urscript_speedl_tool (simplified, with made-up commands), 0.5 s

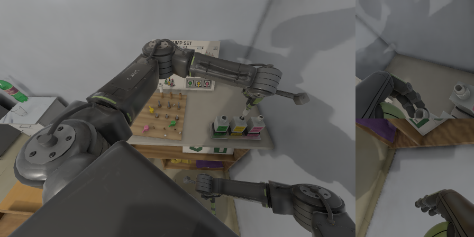R 194 736 52, 23 75 -62, 59 40 70, 96, tips 15 -12 123, 21 106 124, 4 106 125, -13 107 122, -28 104 102. L 300 404 372, 4 100 6, -53 8 -84, 11, tips 15 -31 124, 25 -60 126, 6 -56 124, -10 -43 56, -22 -41 51. Base. Head 37 53. Camera 1422, 0 80 60, 100 0 0

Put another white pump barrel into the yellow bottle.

right: speedl(in_tool([0.000, 0.000, 0.000, 0.00, 0.00, 0.00]), a=5)
right: rq_move(0)
right: set_thumb([0.000, 0.000, 0.000])
right: set_index([0.000, 0.000, 0.000])
right: set_middle([0.000, 0.000, 0.000])
right: set_ring([0.000, 0.000, 0.000])
right: set_little([0.000, 0.000, 0.000])
left: speedl(in_tool([0.000, 0.002, 0.043, 0.00, 0.00, 0.00]), a=5)
left: rq_move(255)
left: set_thumb([0.000, 0.000, 0.000])
left: set_index([0.000, 0.000, 0.000])
left: set_middle([0.000, 0.000, 0.000])
left: set_ring([0.000, 0.000, 0.000])
left: set_little([0.000, 0.000, 0.000])
set_base([0.000, 0.000, 0.000])
set_head([0.00, 0.00])
